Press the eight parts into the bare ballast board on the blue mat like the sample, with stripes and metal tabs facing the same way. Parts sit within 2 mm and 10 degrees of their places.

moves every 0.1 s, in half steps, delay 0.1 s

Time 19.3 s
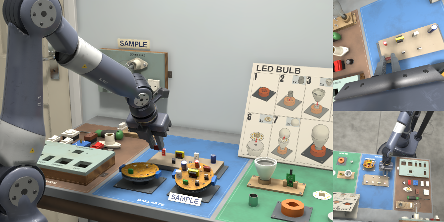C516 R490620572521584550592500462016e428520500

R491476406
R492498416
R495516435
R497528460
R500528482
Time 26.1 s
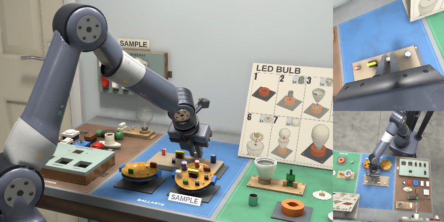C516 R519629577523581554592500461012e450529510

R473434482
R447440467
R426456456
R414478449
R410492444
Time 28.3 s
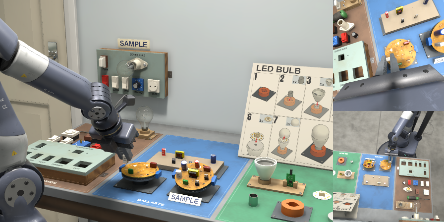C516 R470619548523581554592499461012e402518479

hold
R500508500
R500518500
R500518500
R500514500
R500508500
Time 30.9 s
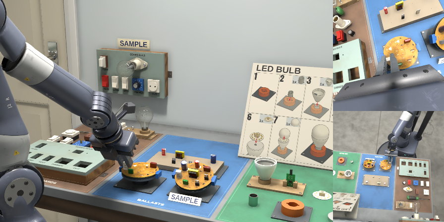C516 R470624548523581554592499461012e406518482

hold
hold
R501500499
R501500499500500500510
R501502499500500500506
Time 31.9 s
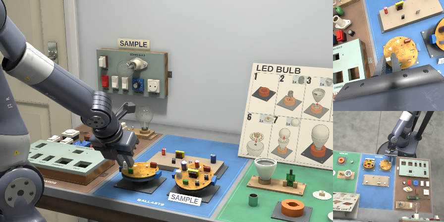C516 R470622548523581554592500461018e405518481

R529462517499500501500
R553472538
R572486554497500503500
R579496558
R582502558497500500500
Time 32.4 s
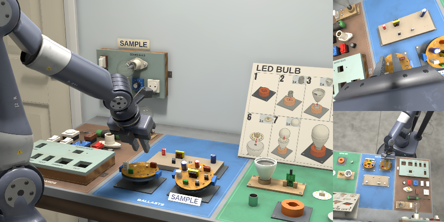C516 R482616557522582553592501461022e412518486

R582508558496500501500
R574524552
R560540543499500501500
R537548526499500499500
R519550512
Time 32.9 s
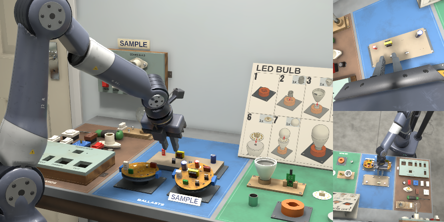C516 R501623571520584550592501462022e433521501

R507542502
R501530499
R499516499
hold
hold
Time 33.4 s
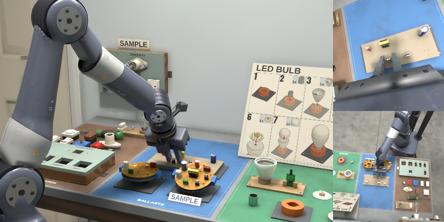C516 R503631572521584550592500462022e440524506

hold
hold
hold
R499498501500500500478
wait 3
R500498497
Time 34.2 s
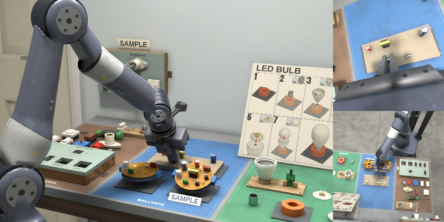C516 R502631572521584550592500461009e440524506

R500484497
R497468497
R492448488
R487436474
R476440449
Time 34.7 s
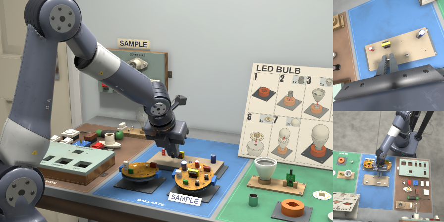C516 R502625571521584550592500461009e436522503

R463456429
R455476417
R455492417
R462504427
R468514440
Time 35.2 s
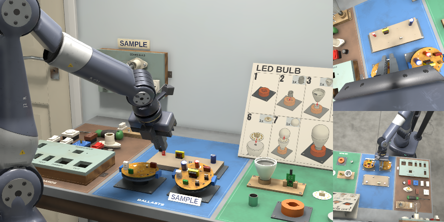C516 R492615553521584551592500461009e419518490

R481524461
R490528480
R498520491
hold
hold
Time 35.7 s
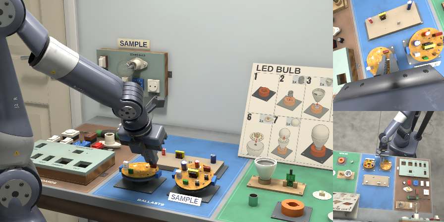C516 R487620543521584550592500461009e415518487

hold
R500508500
R500518500
R500518500
R500514500
hold
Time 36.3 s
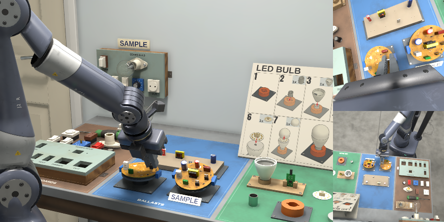C516 R488623543521584550592500461009e417518488

R501504499
R500504500
hold
hold
R500504500
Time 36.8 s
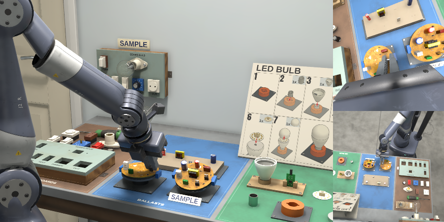C516 R487624543521584550592500461009e418518489

R500508500
R501510501
hold
hold
hold
R501508501
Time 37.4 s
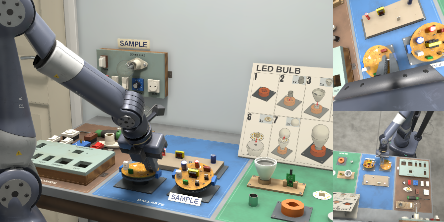C516 R488625543521584550592500461009e419518489

R501512501
R503514503
R501518504
hold
hold
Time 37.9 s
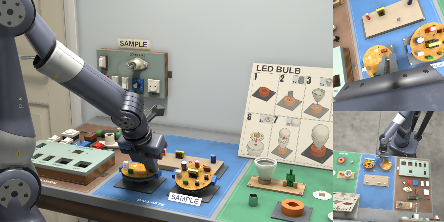C516 R488625543522583551592499461009e420518489

R501512501
R500504500
R500502500
R500498500
hold
hold
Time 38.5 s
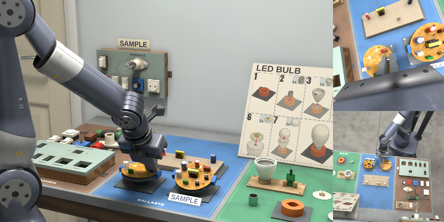C516 R488625543521584550592500461009e419518489

R500500500
R500500500500500500510
R500502500501500501506
hold
hold
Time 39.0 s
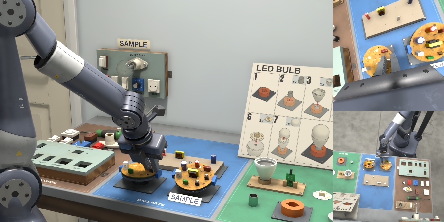C516 R488626543521584550592500462015e419518489

R500496500
R500478500
R501458504500502500509
R505456533
R512466567501500499500
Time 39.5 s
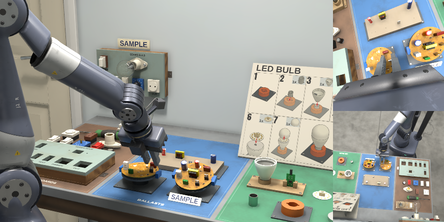C516 R488620544521584550592500461022e416518488

R518482592
R519494602504500499500
R518500604504500499500
R518504607504500499500
R517518597504500499500
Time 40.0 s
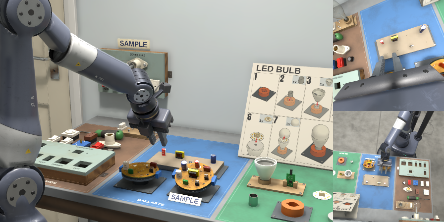C516 R492616570522583552592500461024e424519495

R515532586504500499500
R511546557503500497500
R505554533
R502548511
R500532500
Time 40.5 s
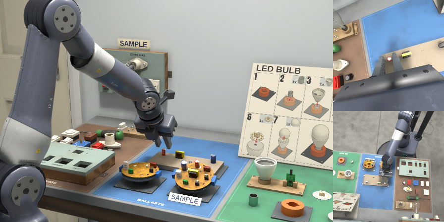C516 R495627587523581554592500461024e436524510

R500516497
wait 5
R499500499
hold
hold
R499498499500500500476
hold
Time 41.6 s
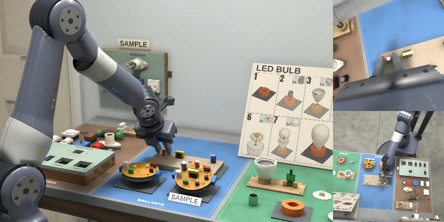C516 R495630587523581554592500461024e438525512

hold
hold
hold
hold
R500498497
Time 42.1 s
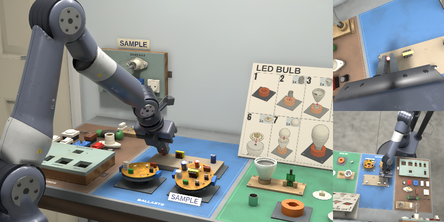C516 R495630587523581554592500461011e438525512

R500484497
R499466496
R495444486501498499500
R488434468
R476442441
R468460419
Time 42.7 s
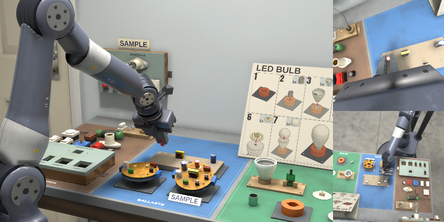C516 R493620584523581555592500462011e432521505

R464478409
R464494409
R469506418
R475514433
R484524458
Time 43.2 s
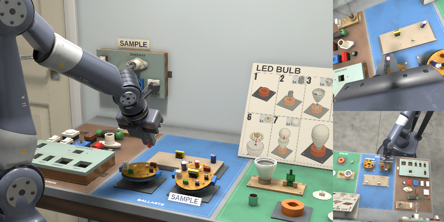C516 R485615561523580555592500462011e416518489

R491528478
R496520490
hold
hold
hold
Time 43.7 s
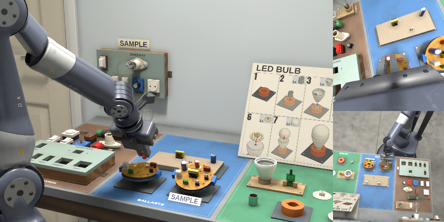C516 R482620555523581554592500462011e415518488

hold
hold
R501500501
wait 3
R501508499
R501516499
R500516500
